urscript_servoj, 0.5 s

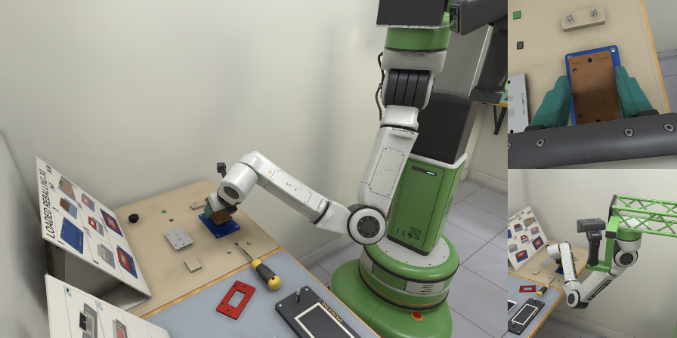R joints -19 31 68 112 123 85 31, 711 -363 53, -13 -65 -75, -98 19 0, 55. Torso joints 471. Base. Camera 1189 316 630, -61 -64 -47, -71 70 -3
servoj([-0.3255, 0.5377, 1.1940, 1.9538, 2.1550, 1.4783, 0.5463])
rq_move(105)
set_torso([0.471])
set_base([0.000, 0.000, 0.0000])

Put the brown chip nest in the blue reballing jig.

servoj([-0.3312, 0.5240, 1.2037, 1.9346, 2.1653, 1.4630, 0.5688])
rq_move(122)
set_base([0.000, 0.000, -0.0001])
